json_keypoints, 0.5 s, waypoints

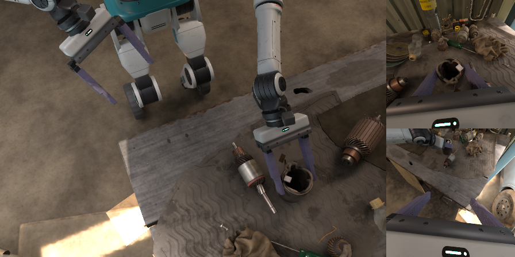R 465 -192 206, 47 37 -80, 46 -88 -13, 128. L 834 104 61, 79 0 -62, 0 -100 0, 81. Camera 967 -210 903, -41 14 -90, 38 92 -3
{"right": {"points": [408.3, -236.5, 301.8, 431.2, -127.3, 215.6, 499.3, -257.3, 196.2]}, "left": {"points": [739.5, 104.6, 135.2, 833.6, 54.0, 61.0, 834.0, 154.7, 61.1]}}

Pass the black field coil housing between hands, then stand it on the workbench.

{"right": {"points": [411.9, -221.8, 278.0, 442.0, -115.4, 199.7, 510.1, -220.3, 184.6]}, "left": {"points": [701.5, 103.2, 192.0, 793.2, 52.3, 118.2, 798.8, 142.7, 118.3]}}
